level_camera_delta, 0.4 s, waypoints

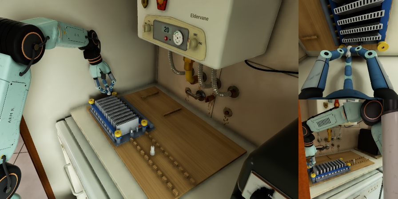R -195 479 862, 24 97 9, -97 22 13, 8, tips 0 -11 146, 11 7 146, -10 6 146. Base. Camera 580, 1 53 85, 100 -1 0

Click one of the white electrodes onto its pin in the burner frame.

R473508488498499500492t500507496i490494495m510494494 B500500500
